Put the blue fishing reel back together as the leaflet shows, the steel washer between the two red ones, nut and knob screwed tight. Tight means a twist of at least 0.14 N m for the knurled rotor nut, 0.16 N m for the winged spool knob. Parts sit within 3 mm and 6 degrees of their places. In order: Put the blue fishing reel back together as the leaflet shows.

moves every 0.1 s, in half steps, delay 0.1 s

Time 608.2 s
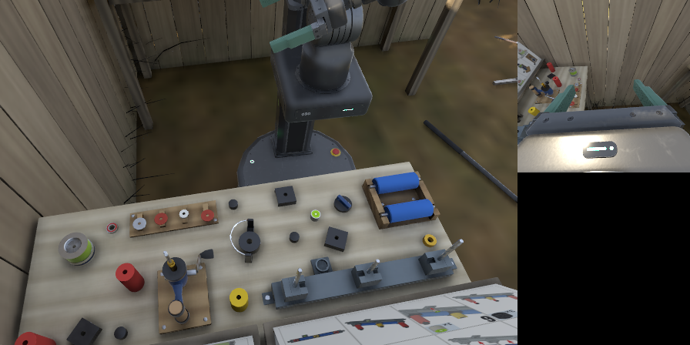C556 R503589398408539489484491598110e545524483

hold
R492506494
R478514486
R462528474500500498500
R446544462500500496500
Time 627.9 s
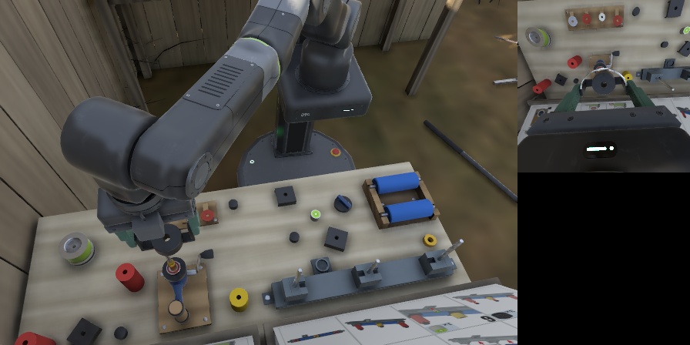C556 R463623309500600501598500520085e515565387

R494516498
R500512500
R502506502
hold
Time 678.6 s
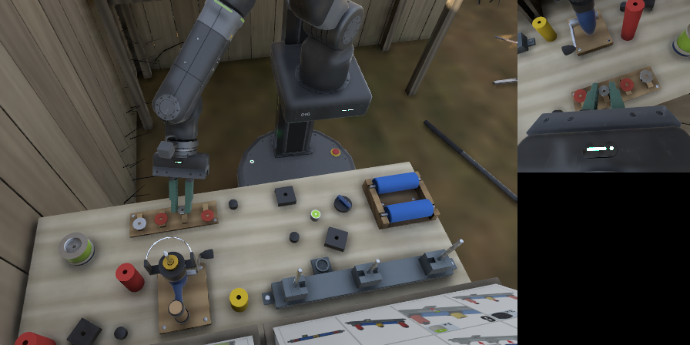C556 R458668344495574433400500507019e503546416

R504412464
R506414452
R506420444
R506428436
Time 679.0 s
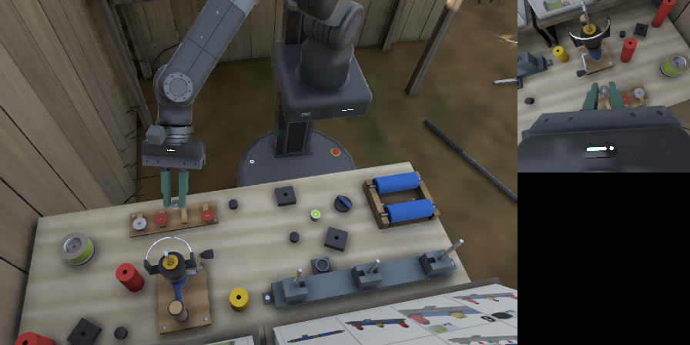C556 R459649336495574433400500507019e513540420

R508434430
R508442424
R508452424
R508468434
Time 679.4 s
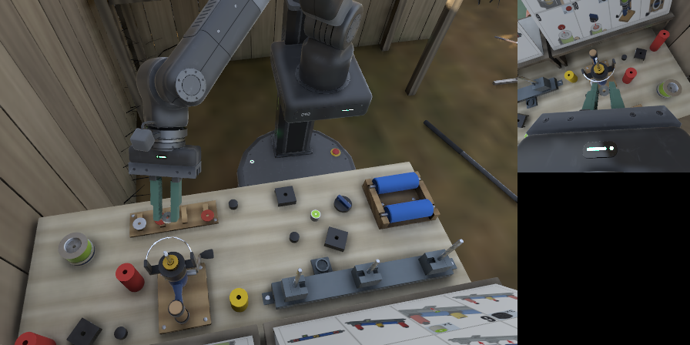C556 R460634321495575434400500507019e517539417

R508480446
R506492462
R502502478
R502506490
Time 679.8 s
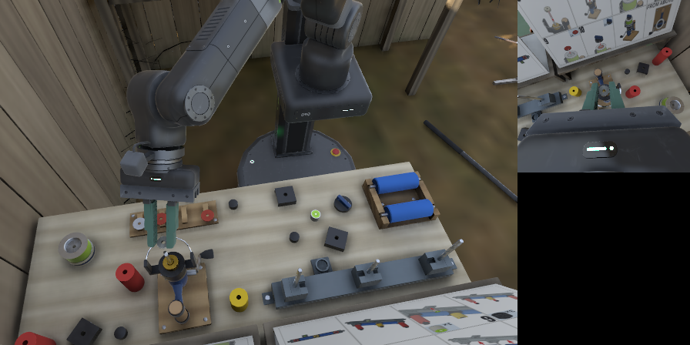C556 R461630308495575434400500507019e518543411

R502506496
hold
hold
hold
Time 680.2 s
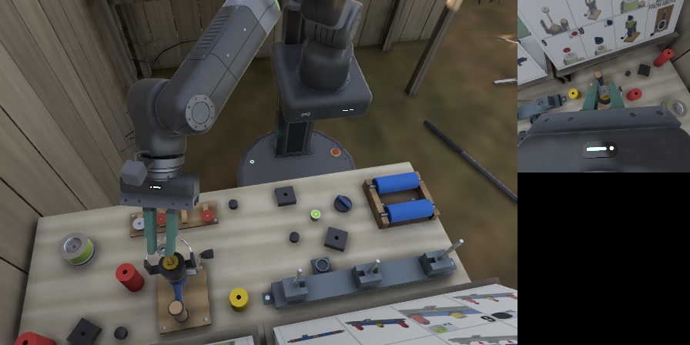C556 R461632306495574433400500507019e517544409

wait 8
R502500502
R504502502
R504504502
R502504502
R502506504
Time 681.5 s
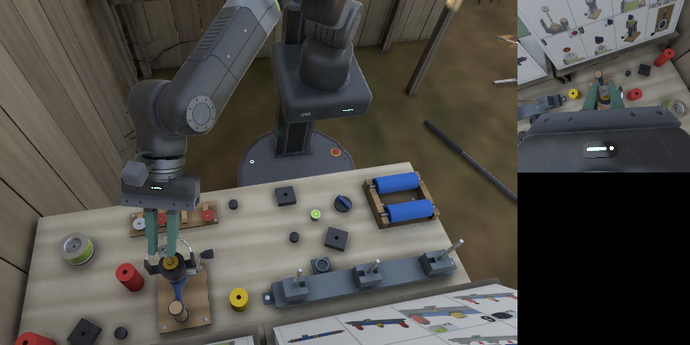C556 R462632306495574433400500507019e517544409

R502508504
R502508502
R502508502
R502506502
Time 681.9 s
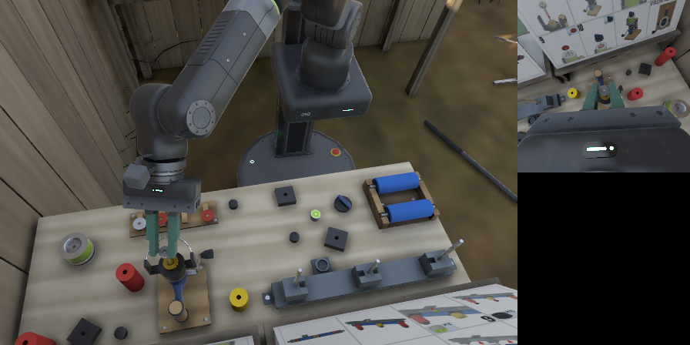C556 R462634306495574433400500507019e517545408

R502506502
R502506502
R502504502
R502502504
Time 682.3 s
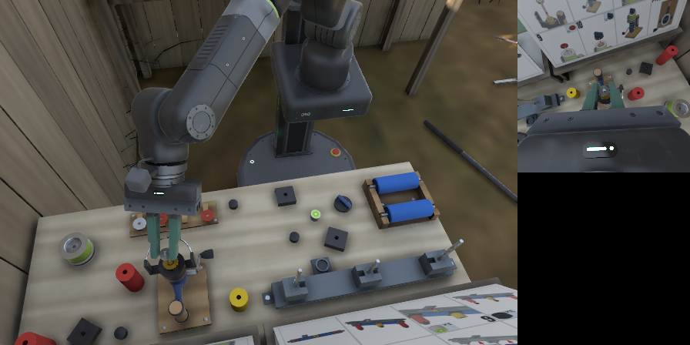C556 R462636306495574433400500507019e517545408

hold
R502506502
R502498502
hold
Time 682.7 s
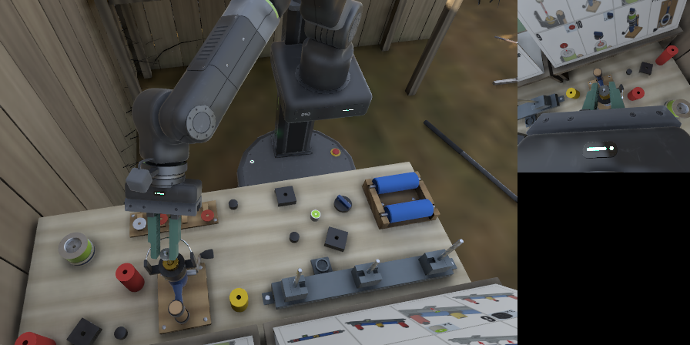C556 R462637306495574433400500507019e516546407

hold
hold
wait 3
R500500502
hold
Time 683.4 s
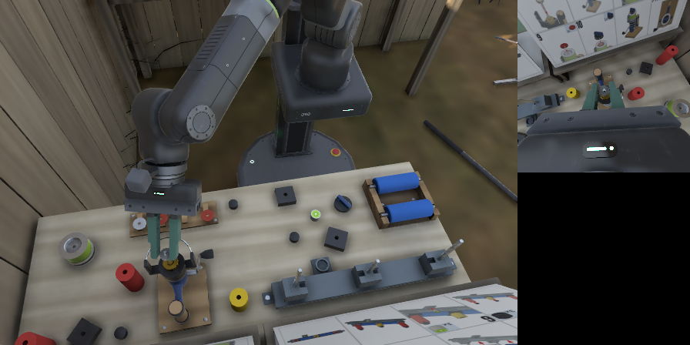C556 R462636306495574433400500507019e517545408

hold
hold
R500498502
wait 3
R500500502
hold
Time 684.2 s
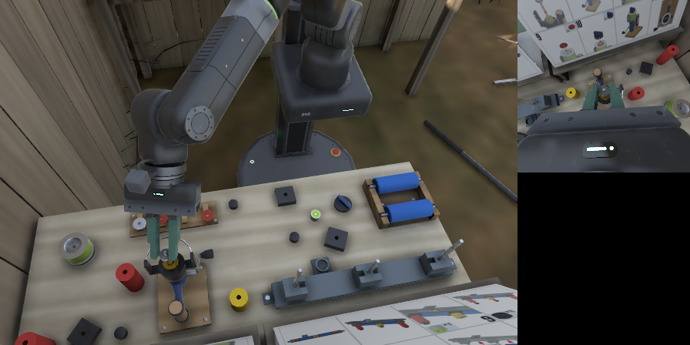C556 R461637306495574433400500507019e516546407

R502500502
R502500504
R502502504
R502504502
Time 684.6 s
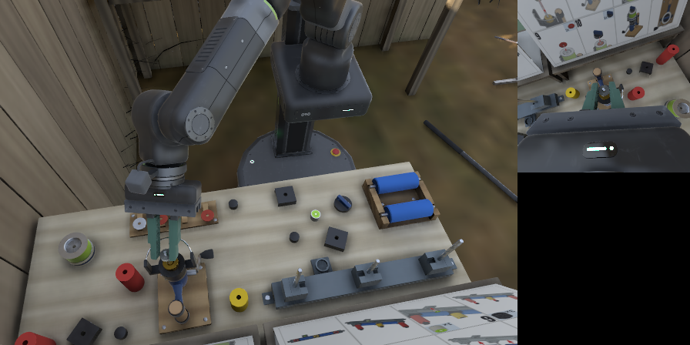C556 R461637306495574433400500507019e516546407

R502508502
R502508502
R502508502
R502508502
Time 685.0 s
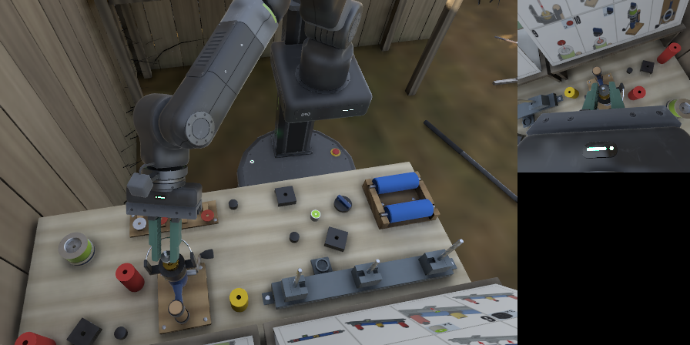C556 R461639306495574433400500507019e516546407

R502508502
R502508502
R502510504
R502510504
